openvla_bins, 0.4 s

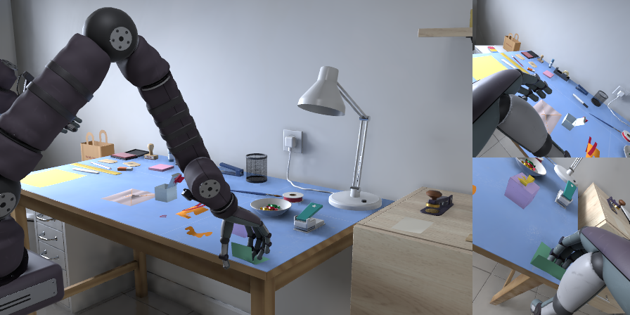R 7 242 1273, 3 97 24, 73 -18 66, 55, tips 15 1 139, 21 72 140, 4 71 140, -12 83 136, -27 94 121. L -469 -95 1541, 84 45 30, 22 21 -95, 114, tips 15 24 137, 21 -109 141, 4 -109 141, -13 -110 136, -28 -111 118. Camera 1270, -1 -98 -22

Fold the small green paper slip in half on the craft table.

131 122 129 124 128 134 126 128 128 128 128 128 128 128 128 128 128 128 128 128 128 128 128 128 128 128 128 128 255 128 128 128 128 128 128 128 128 128 128 128 128 128 128 128
